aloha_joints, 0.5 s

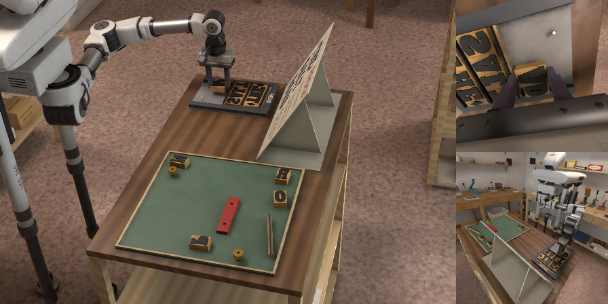R joints -100 95 83 93 85 96 97, 563 437 48, 1 1 -100, -100 1 -1, 49. Torso joints 611. Base. Camera 1181 -1363 1226, -25 75 -61, 96 28 -5
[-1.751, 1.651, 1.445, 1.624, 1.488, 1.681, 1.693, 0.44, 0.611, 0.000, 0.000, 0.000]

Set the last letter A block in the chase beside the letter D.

[-1.752, 1.635, 1.463, 1.623, 1.505, 1.663, 1.698, 0.36, 0.611, 0.000, 0.000, 0.000]
